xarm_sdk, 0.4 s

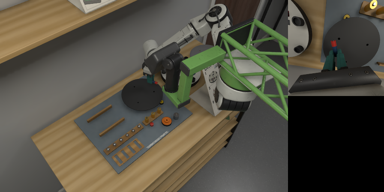R 814 40 102, 1 0 -100, -54 84 0, 13. Base. Camera 13 558 1120, 55 -32 -77, -52 -85 -1
arm.set_servo_cartesian([813.9, 39.9, 102.3, -179.9, 0.4, -147.5])
arm.set_gripper_position(113)
base.move(0.0, 0.0, 0.0)

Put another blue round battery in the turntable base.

arm.set_servo_cartesian([808.0, -37.6, 108.8, -179.8, -0.2, -129.8])
arm.set_gripper_position(4)
